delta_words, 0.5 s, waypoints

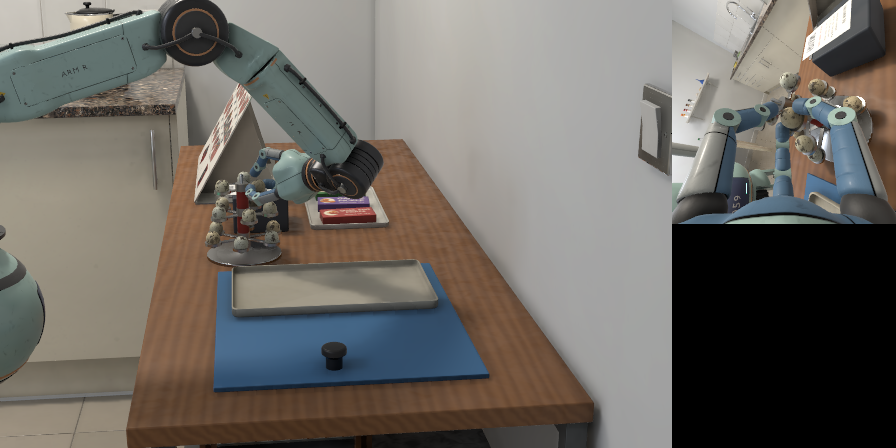R -144 487 1809, -68 26 68, 24 96 -12, 22, tips 0 -16 146, 19 9 147, -18 8 146. Base. Camera 637, 0 30 95, 100 1 0

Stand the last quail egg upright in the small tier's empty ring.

R left 1 open 19t500487501i506505500m493506500 B500500500
